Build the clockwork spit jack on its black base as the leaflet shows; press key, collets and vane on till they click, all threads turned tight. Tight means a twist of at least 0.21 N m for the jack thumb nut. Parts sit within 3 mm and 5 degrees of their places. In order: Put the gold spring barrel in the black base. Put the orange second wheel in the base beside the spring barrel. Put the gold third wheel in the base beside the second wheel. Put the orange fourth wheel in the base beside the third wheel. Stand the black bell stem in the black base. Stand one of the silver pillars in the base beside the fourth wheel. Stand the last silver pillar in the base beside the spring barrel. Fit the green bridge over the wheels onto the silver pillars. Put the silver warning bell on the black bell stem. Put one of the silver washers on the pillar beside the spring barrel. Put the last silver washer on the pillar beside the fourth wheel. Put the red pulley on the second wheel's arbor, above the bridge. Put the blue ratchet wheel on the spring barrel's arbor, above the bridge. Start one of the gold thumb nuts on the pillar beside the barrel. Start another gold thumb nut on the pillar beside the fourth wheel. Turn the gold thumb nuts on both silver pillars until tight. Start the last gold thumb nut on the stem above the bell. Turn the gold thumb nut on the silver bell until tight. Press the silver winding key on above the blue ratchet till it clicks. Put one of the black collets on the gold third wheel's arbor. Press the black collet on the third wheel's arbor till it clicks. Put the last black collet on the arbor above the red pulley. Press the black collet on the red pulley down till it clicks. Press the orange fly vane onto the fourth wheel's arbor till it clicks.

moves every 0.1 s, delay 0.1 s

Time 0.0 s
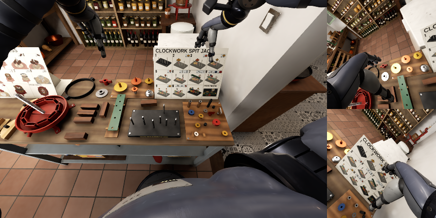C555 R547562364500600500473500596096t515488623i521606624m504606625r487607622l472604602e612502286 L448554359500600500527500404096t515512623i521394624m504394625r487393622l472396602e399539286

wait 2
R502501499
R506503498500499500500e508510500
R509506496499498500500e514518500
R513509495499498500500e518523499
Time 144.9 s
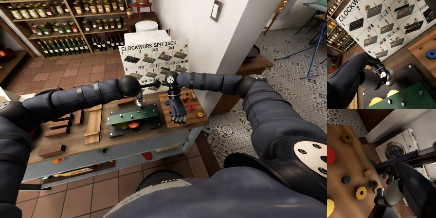C555 R521637327476596486554501416018t517523607i517570608m506544575r490540566l479539560e585575323 L472618348499600501521501402009t515465624i524441625m506442625r489457556l478458551e404567289

L500502499t500502500i500498500m500498500
L500500499t500503500i500496500m500496500
Lt500504500i500496500m500495500
Lt500504500i500494500m500493500r500502504l501502503
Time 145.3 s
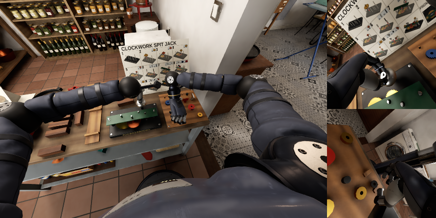C555 R521637327476596486554501416018t517523607i517570608m506544575r490540566l479539560e585575324 L472619348499600501521501402015t515468625i524438625m506439625r489457556l478458551e404568289

Li499498500m500496500r500501504l501503505
Lr500502507l500501503
R500501500 Ll500501505
R500506501 Lr500500504
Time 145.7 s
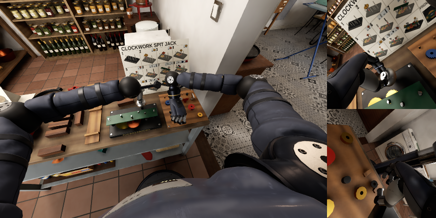C555 R521637327476596486554501416018t517523607i517570608m506544575r490540566l479539560e585575324 L472619348499600501521501402022t515471624i523435625m506434625r490459561l478460555e404568289

R500511502 Lr500500502l501501504
R500514501 Lr500500502
R500514500e497503500 Lr500500502
R500510500
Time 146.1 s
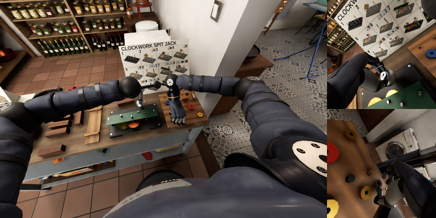C555 R521642327476596485554500416018t517523607i517570608m506544575r490540566l479539560e584577323 L472619348499600501521501402022t515471624i523435625m506434625r490460565l478461559e404568289

R500506500
R500504500
R500503500
R500502500
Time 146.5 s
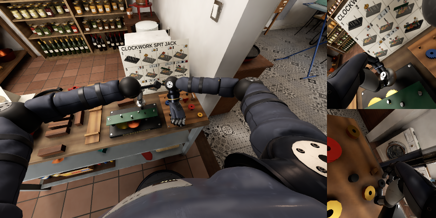C555 R521645327476596486554501416019t517523607i517570608m506544575r490540566l479539560e584578323 L472619348499600501521501402022t515471624i523435625m506434625r490459566l479461559e404568289

R500503500
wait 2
Rt501504500i500497501
Rt501505500i501496501
hold
Rt500503500i500496501
